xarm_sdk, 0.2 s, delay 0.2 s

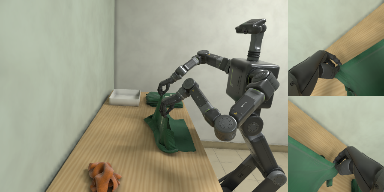R 483 -288 218, 11 0 -99, 99 0 11, 0, tips 9 50 120, 18 56 125, 2 60 127, -13 51 122, -27 52 110. L 482 124 217, 10 0 -99, -99 0 -10, 0, tips 21 -49 121, 31 -57 126, 4 -53 124, -12 -51 121, -28 -53 109. Base. Camera 579 1293 678, 3 -96 -29, -100 -4 5
right.set_servo_cartesian([482.7, -288.0, 218.4, 173.8, -0.1, 89.9])
right.set_gripper_position(0)
right.move_thumb(8.8, 49.5, 120.0)
right.move_index(18.4, 56.4, 125.2)
right.move_middle(2.1, 60.1, 127.3)
right.move_ring(-12.6, 51.0, 121.7)
right.move_little(-27.2, 52.2, 109.6)
left.set_servo_cartesian([482.3, 124.0, 217.1, -174.1, -0.1, -90.0])
left.set_gripper_position(0)
left.move_thumb(20.8, -48.9, 120.6)
left.move_index(30.5, -57.3, 125.5)
left.move_middle(3.8, -52.9, 124.1)
left.move_ring(-12.5, -50.9, 121.3)
left.move_little(-28.0, -53.0, 109.5)
base.move(0.0, 0.0, 0.0)

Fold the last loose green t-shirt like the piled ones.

right.set_servo_cartesian([503.9, -288.5, 297.5, 171.1, 0.1, 89.9])
right.move_thumb(19.7, 75.3, 104.5)
right.move_index(19.9, 36.1, 116.0)
right.move_middle(4.5, 44.9, 120.1)
right.move_ring(-12.6, 51.2, 121.5)
right.move_little(-27.1, 52.1, 109.6)
left.set_servo_cartesian([503.6, 124.5, 297.2, -171.2, 0.2, -90.0])
left.set_gripper_position(1)
left.move_thumb(20.8, -75.9, 104.6)
left.move_index(19.4, -38.1, 116.0)
left.move_middle(4.9, -44.9, 120.1)
left.move_ring(-12.5, -50.8, 121.3)
left.move_little(-27.9, -51.9, 109.5)
